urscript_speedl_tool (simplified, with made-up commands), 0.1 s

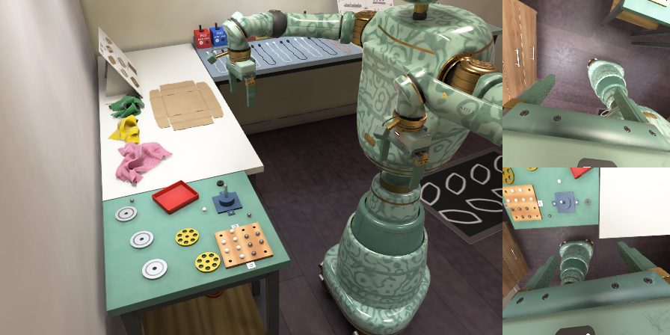R -52 578 1181, 0 100 0, -46 0 89, 110. L 327 591 783, 0 100 0, -33 0 94, 110. Base. Camera 924, -2 59 81, 100 4 0

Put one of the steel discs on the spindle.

right: speedl(in_tool([0.000, 0.000, 0.000, 0.00, 0.00, 0.00]), a=5)
right: rq_move(0)
left: speedl(in_tool([0.000, 0.000, 0.000, 0.00, 0.00, 0.00]), a=5)
left: rq_move(0)
set_base([0.120, 0.009, 0.13])
